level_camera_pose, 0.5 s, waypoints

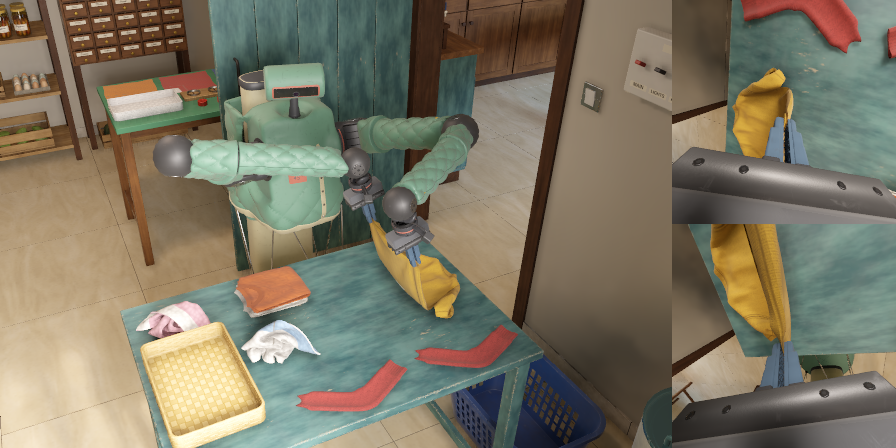R 99 1084 1736, 25 96 12, -87 27 -41, 4. L 210 1082 1507, 25 96 12, -87 28 -41, 4. Base. Camera 1282, 0 54 84, 100 1 0
R525771684525596512413527459004 L552771627525596512413528459004 B500500500

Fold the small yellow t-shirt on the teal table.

R515782680530594515415534460000 L543781622531594515415534460003
